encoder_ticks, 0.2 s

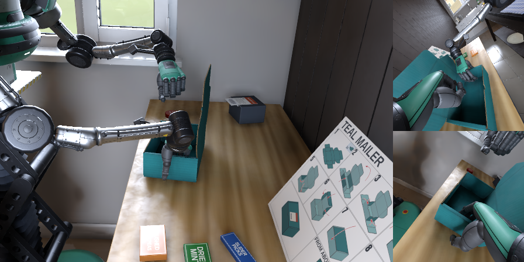R joints 33 12 -31 65 63 -81 -64, 461 -54 868, -17 1 -98, 8 100 0, 37, tips 15 21 124, 21 73 125, 4 73 125, -13 74 121, -28 76 109. L joints 20 35 -19 102 76 -73 -48, 454 128 1004, 8 -19 -98, -30 93 -21, 0, tips 35 -65 102, 20 -42 64, 5 -40 64, -10 -38 59, -22 -38 54. Torso joints 394. Base. Camera 505 -940 1419, 4 90 -43, 100 -2 5
2426,2188,1699,2786,2763,1121,1319,37,15,21,124,21,73,125,4,73,125,-13,74,121,-28,76,109,2277,2442,1832,3214,2909,1214,1500,0,35,-65,102,20,-42,64,5,-40,64,-10,-38,59,-22,-38,54,394,0,0,2048

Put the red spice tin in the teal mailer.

2406,2194,1707,2823,2750,1140,1369,38,15,21,124,21,72,125,4,73,125,-13,73,121,-28,76,109,2277,2442,1832,3213,2909,1214,1500,0,34,-65,102,21,-41,63,5,-41,64,-10,-38,58,-22,-38,54,394,0,0,2048
